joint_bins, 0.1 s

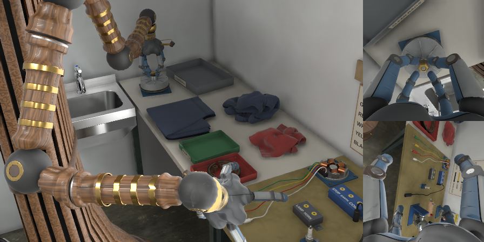R joints -49 -34 79 106 78 -82 -12, 461 -478 206, 48 55 -68, 88 -31 37, 195, tips 0 -110 179, 109 0 179, 0 109 179, -109 0 179. L joints 46 16 23 88 -6 -102 54, 328 749 99, 1 0 -100, 55 -84 1, 41, tips 0 30 179, 30 0 179, 0 -31 179, -31 0 179. Torso joints 580. Base. Camera 219 -1336 962, 10 87 -49, 99 -14 -5

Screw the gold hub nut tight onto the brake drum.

128 128 128 128 128 128 128 255 128 128 128 128 128 128 128 128 128 128 128 128 124 129 134 128 127 128 163 54 128 128 128 128 128 128 128 128 128 128 128 128 128 128 128 128
